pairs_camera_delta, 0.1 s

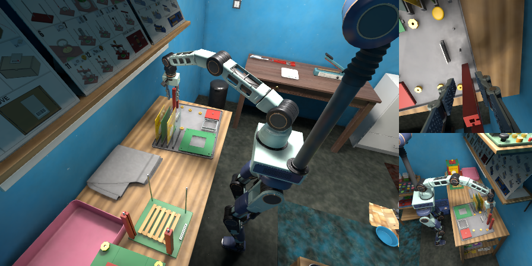R -179 -242 1371, -4 61 79, -98 -20 10, 43. Base. Camera 928, 7 -73 -68

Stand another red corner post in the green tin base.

position x=+3 y=+4 z=+30 rotation rx=+0.4 ry=+0.5 rz=+0.2 | base forward=+0 left=+0 turn_left=+0.0
